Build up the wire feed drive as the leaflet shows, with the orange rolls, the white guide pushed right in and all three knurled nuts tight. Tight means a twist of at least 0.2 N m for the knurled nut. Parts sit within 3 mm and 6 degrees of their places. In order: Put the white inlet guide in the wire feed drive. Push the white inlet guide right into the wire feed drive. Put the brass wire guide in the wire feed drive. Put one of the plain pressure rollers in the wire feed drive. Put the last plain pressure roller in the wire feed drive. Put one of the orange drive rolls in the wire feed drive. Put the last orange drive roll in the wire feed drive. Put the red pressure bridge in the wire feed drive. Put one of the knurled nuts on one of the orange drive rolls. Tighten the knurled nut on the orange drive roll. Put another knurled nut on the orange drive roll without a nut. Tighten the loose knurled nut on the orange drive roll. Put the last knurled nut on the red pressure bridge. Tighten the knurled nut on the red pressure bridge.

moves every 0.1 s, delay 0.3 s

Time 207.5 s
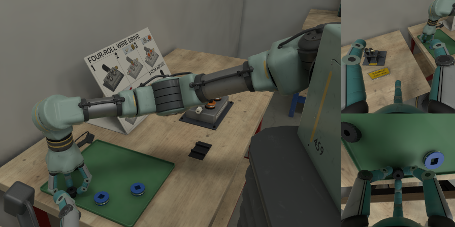C531 R430648398500600500546500411029t500476646i519511646m481511646e498589421 L452579301434547558546465581142t500582647i571459647m429459647e517574206

Rt500512495i485491492m515492492
Rt500523488i473485482m527485482
Rt500518491i477487486m522487486
Rm522488487
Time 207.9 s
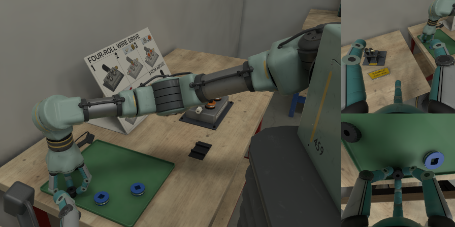C531 R430648398500600500546500411026t500478646i517510646m482510646e498589421 L452579301434547558546465581142t500582647i571459647m429459647e517574206

Rt500517491i478486485m523488486
Rt500518491i477486485
R502498501m524487485
Rt500519490i476486484m525487484
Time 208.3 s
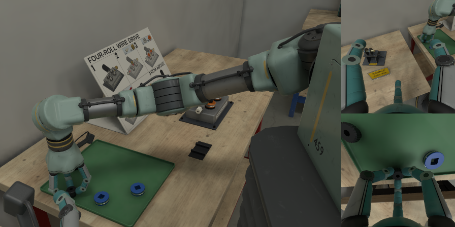C531 R430648398500600500546500411021t500481645i515509645m483509645e498589421 L452579301434547558546465581142t500582647i571459647m429459647e517574206

hold
Rt500520490i475485483
Rt500520489i475485482m526486483
Rt500521489i474484482
Ri474484481m527485482
R502495501t500522488i473484480m528485481
R502487501i473483480
R502475502500500501500e498493503
R504459504500500503500t500523487i472483479m529485480
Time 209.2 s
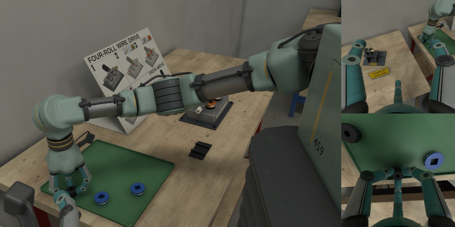C531 R430648399500600500546500411020t500481645i515509645m484509645e498589421 L452579301434547558546465581142t500582647i571459647m429459647e517574206

R510448510500500506500
R521446521502499512500
R533450531503499517500m529484480
R546462544505498522500
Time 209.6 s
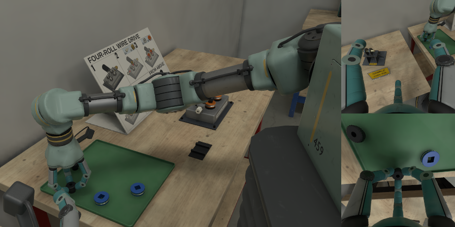C531 R431642399499600500546501411020t500481645i515509645m484509645e498587423 L452579301434547558546465581142t500582647i571459647m429459647e517574206

R556472554508498526500
R563484562512498528500
R567491565515498528500e595504567
R568496565519498527500
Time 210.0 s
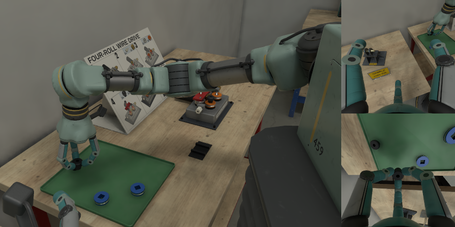C531 R437627406484599503546511412020t500482645i515509645m484509645e507584439 L452579301434547558546465581142t500582647i571459647m429459647e517574206

R567497564522498524500
R566497563522499516500
R564497563520499506500
R563497564516500497500
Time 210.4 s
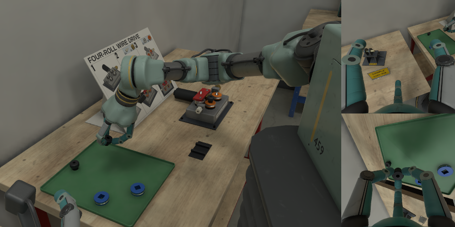C531 R456624426456588516540536416020t500482645i515509645m484509645e535586461 L453579302434547558546465581142t500582647i571459647m429459647e517574206

R563497565514501490500
R563498565512502487500
R563498566511502486500
R563497566509502484500
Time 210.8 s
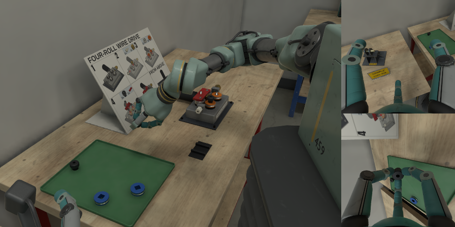C531 R475623446445577533536557426020t500482645i515509645m484509645e559573474 L453579302434547558546465581142t500582647i571459647m429459647e517574206

R563497567506502482500
R563497567500501480500
R563497568494500478500
R559497563489500479500
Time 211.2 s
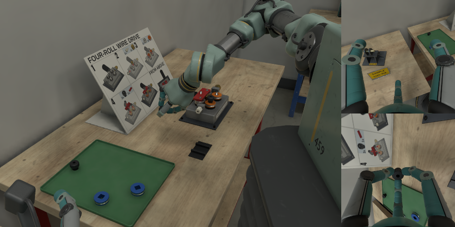C531 R494623467457579544543560433020t500482645i515509645m484509645e572548478 L452579302434547558546465581142t500582647i571459647m429459647e516574206

R552496556486499482500
R544495549485499484500
R539494547484499487500e495476491
R536494545484499489500e508498499
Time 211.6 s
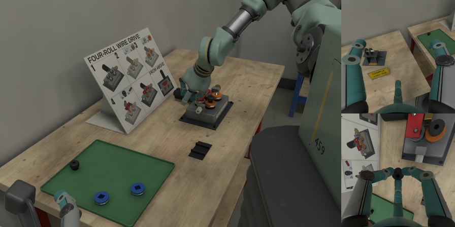C531 R514624487476588541555548431020t500482645i515509645m484509645e578524474 L452579302434547558546465581142t500582647i571459647m429459647e516574206

R536495544483499491500e522520506
R538498543482498492500e526533510
R541502543480498493500
R537507538481498494500
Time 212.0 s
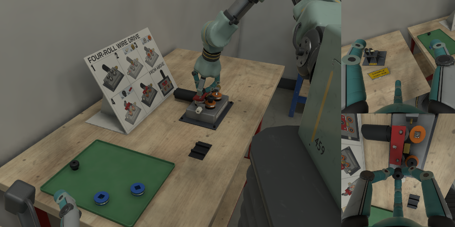C531 R527623502491596526561526425020t500482645i515509645m484509645e577514471 L452579302434547558546465581142t500582647i571459647m429459647e516574206

R527512527485498496500
R516514516
Ri471483479m528485481
hold
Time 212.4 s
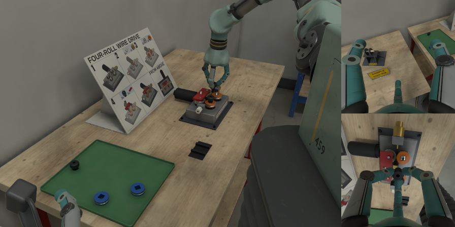C531 R540624515498600508563507423020t500482645i515509645m484509645e585524474 L453579302434547558546465581142t500582647i571459647m429459647e516574206

hold
R502499499
hold
hold
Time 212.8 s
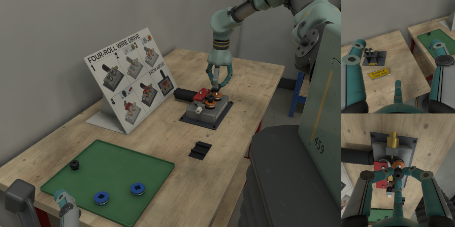C531 R543628519500600500564499423020t500482645i515509645m484509645e583530475 L452579302434547558546465582142t500582647i571459647m429459647e517574206

hold
hold
R500498498
hold
hold
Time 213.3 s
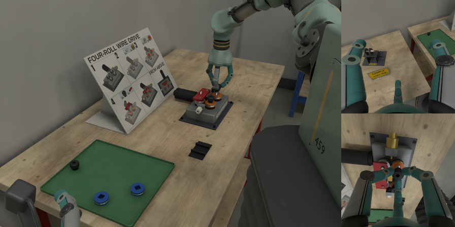C531 R544628519500600500564500423020t500482645i515509645m484509645e583530475 L452579302434547558546465582142t500582647i571459647m429459647e516574206

R501498498
hold
hold
hold
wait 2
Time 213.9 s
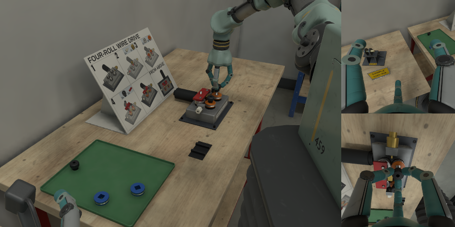C531 R543628519500600500564500423020t500482645i515509645m484509645e583530475 L452579302434547558546465582142t500582647i571459647m429459647e517574206

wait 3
R501499499
R501500498501500500500
R501501498
R501503498
R501503499501500500500
R501504499
R501504499
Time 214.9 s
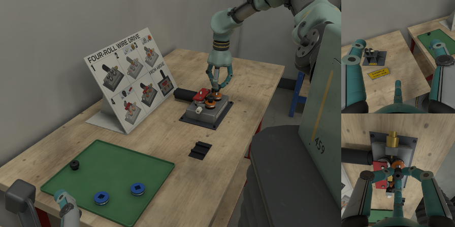C531 R543628519500600500564500423020t500482645i515509645m484509645e583530475 L452579302434547558546465582142t500582647i571459647m429459647e517574206

R501505498
R501505498
R501505499
R501504499
